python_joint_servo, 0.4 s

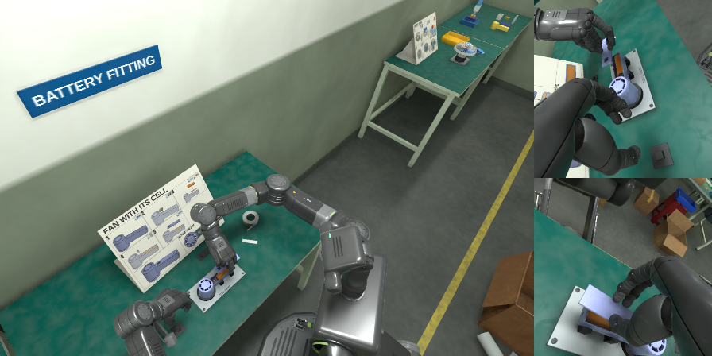R joints 96 23 -79 78 124 -101 -88, 454 -56 110, -1 0 -100, -86 50 1, 15, tips 15 33 124, 23 62 125, 6 64 125, -11 43 55, -22 42 51. L joints 100 44 -79 81 122 -86 -64, 515 176 139, 0 0 -100, 24 97 0, 37, tips 15 -21 125, 24 -73 126, 6 -73 125, -10 -40 66, -22 -39 60. Torso joints 192. Base. Camera 217 429 1177, 16 -65 -74, -94 -32 8
right.servo_j([1.682, 0.393, -1.371, 1.366, 2.156, -1.758, -1.529])
right.gripper.move(0.015)
right.move_thumb(0.015, 0.033, 0.124)
right.move_index(0.023, 0.062, 0.125)
right.move_middle(0.006, 0.064, 0.125)
right.move_ring(-0.011, 0.043, 0.055)
right.move_little(-0.022, 0.042, 0.051)
left.servo_j([1.742, 0.760, -1.374, 1.406, 2.138, -1.509, -1.124])
left.gripper.move(0.037)
left.move_thumb(0.015, -0.021, 0.125)
left.move_index(0.024, -0.073, 0.126)
left.move_middle(0.006, -0.073, 0.125)
left.move_ring(-0.010, -0.040, 0.066)
left.move_little(-0.022, -0.039, 0.060)
torso.move(0.192)
base.move(0.000, 0.000, 0.000)

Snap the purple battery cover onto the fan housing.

right.servo_j([1.658, 0.297, -1.384, 1.269, 2.111, -1.801, -1.646])
right.gripper.move(0.000)
right.move_thumb(0.016, 0.040, 0.122)
right.move_index(0.023, 0.061, 0.124)
right.move_middle(0.006, 0.060, 0.123)
right.move_ring(-0.010, 0.043, 0.056)
left.gripper.move(0.036)
left.move_index(0.024, -0.072, 0.126)
left.move_little(-0.021, -0.039, 0.060)
